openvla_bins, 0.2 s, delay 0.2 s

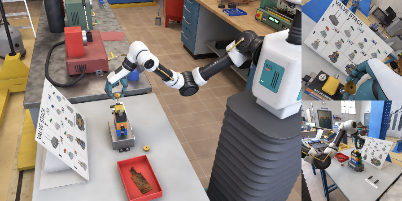R -149 -23 1200, -2 82 57, -96 14 -23, 23, tips 15 28 124, 23 65 125, 6 67 125, -10 42 56, -22 42 51. Base. Camera 1725, 2 -82 -58

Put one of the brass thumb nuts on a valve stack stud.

128 133 131 128 128 128 22 128 128 128 128 128 128 128 128 128 128 128 128 128 128 128 128 128 128
